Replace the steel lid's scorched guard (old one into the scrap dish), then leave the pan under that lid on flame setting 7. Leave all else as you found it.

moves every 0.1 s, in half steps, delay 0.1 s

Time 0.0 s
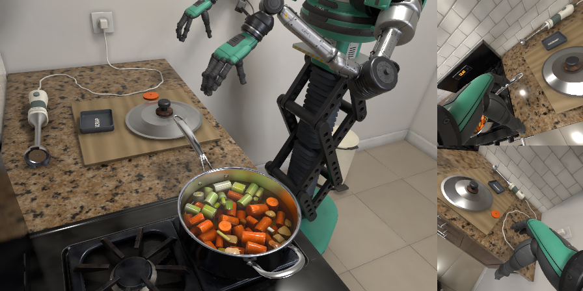C534 R482602579500600500413500450096t515488623i521606624m504606625r487607622l472604602e535548671 L507595458500600500586500551096t515512623i521394624m504394625r487393622l472396602e604585461

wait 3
Re500512503
hold
Re502512501
hold
hold
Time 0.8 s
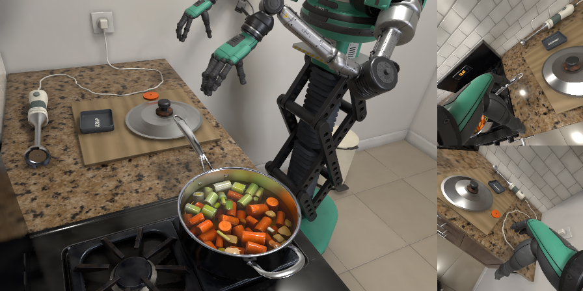C534 R482602579500600500413500450096t515488623i521606624m504606625r487607622l472604602e535550671 L507595458500600500586500551096t515512623i521394624m504394625r487393622l472396602e604585461

hold
Re502512501
R498500496497498503500e503534497
R496502489496494505500e505560497
R497504479495490506500e503578487
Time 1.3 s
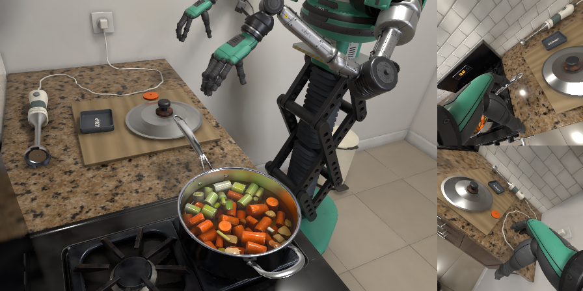C534 R482602578499600499414499450096t515488623i521606624m504606625r487607622l472604602e535554671 L507595458500600500586500551096t515512623i521394624m504394625r487393622l472396602e604585461

R499502467496488507500e498586475
R504500459496488507500e496588465
R506496455496488507500e496574465
R507496461496488507500e496556468
R505496475e498534480
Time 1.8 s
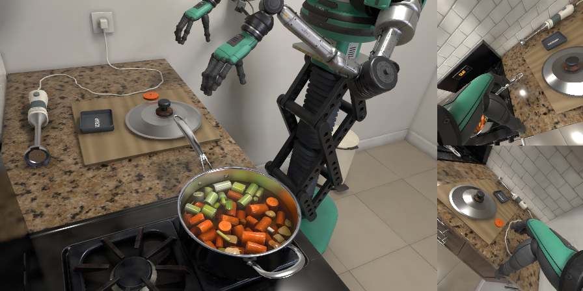C534 R482603569494600495420492441096t515488623i521606624m504606625r487607622l472604602e535575664 L507595458500600500586500551096t515512623i521394624m504394625r487393622l472396602e603585461

R502498491499498502500e501514490
hold
hold
hold
hold
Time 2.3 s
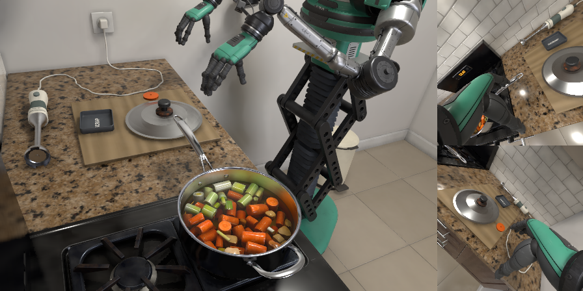C534 R482602566492599494422489438096t515488623i521606624m504606625r487607622l472604602e535580661 L507595458500600500586500551096t515512623i521394624m504394625r487393622l472396602e604585461

L500498500
Re497506500 Le496506499
Re494512498 Le494510498
Re491516498 L502498501e493514496
R500494500e490516497 Le490514497
R500496500e488522495 Le488518495
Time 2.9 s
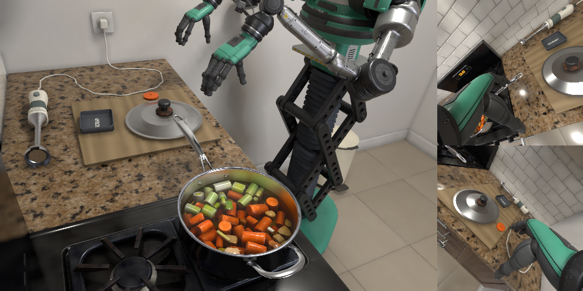C534 R482602566492599494422489438096t515488623i521606624m504606625r487607622l472604602e534582661 L508595458500600500586500551096t515512623i521394624m504394625r487393622l472396602e603587461

Re487524494 Le485520496
Re484528494 Le484522494
Re482530493 Le482522493
Re481532492 Le480524493
Re479532490 Le480524493
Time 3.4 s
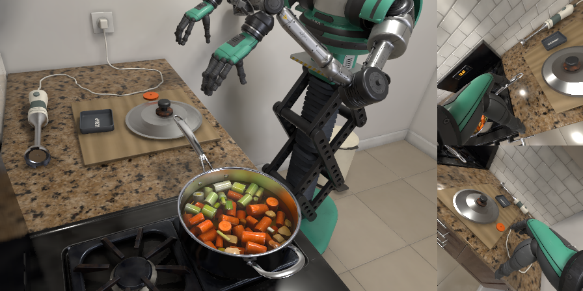C534 R482602566492599494422489438096t515488623i521606624m504606625r487607622l472604602e530589660 L508595458500600500586500551096t515512623i521394624m504394625r487393622l472396602e599593460

Re479534488 Le480524493
Re479532488 Le478524495
R500498500e479530488 Le478522495
Re479530488 Le480522493
Re478530486 Le480522493
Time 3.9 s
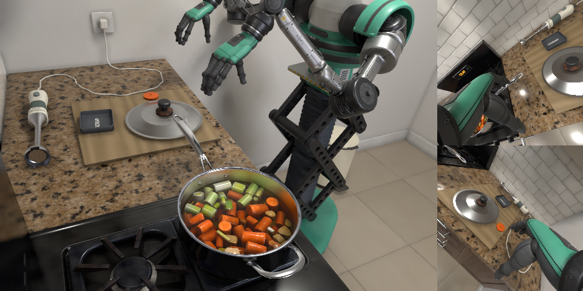C534 R482602566492599494422489438096t515488623i521606624m504606625r487607622l472604602e525598657 L507595458500600500586500551096t515512623i521394624m504394625r487393622l472396602e593599458

Re476532485 Le478522495
R498500499e477530484 L501500498e478520495
Re480524486 Le483518496
R500500500e483520489 Le485514496
Re486516491 Le487510497
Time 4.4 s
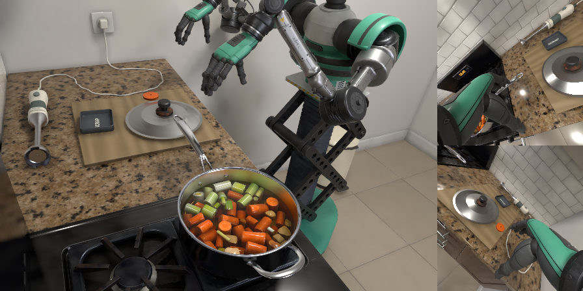C534 R482602566492599494422489438096t515488623i521606624m504606625r487607622l472604602e519605653 L507595458500600500586500551096t515512623i521394624m504394625r487393622l472396602e588605456

R502502501e490514494 L500502500e490510497
R500502500e494510495 Le493506499
Re495506496
hold
L502502501
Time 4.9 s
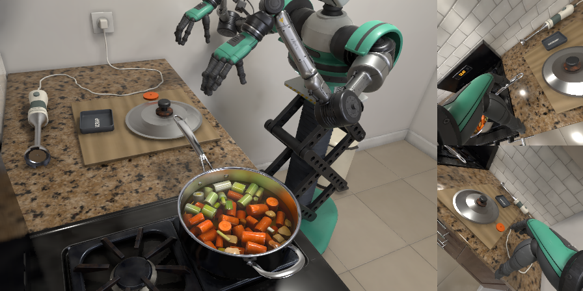C534 R482602566492599493422489438096t515488623i521606624m504606625r487607622l472604602e516609651 L507595458500600500586500551096t515512623i521394624m504394625r487393622l472396602e585607456

hold
hold
hold
B501500499
B506501497
B513502494
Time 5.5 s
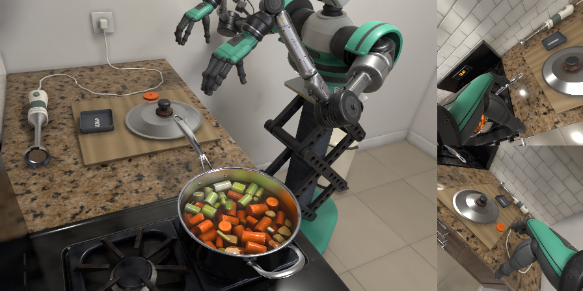C534 R482602566492599493422489438096t515488623i521606624m504606625r487607622l472604602e516609651 L507595458500600500586500551096t515512623i521394624m504394625r487393622l472396602e585607456

B521503491
B528504488
B532505486
B535505485
B536505484
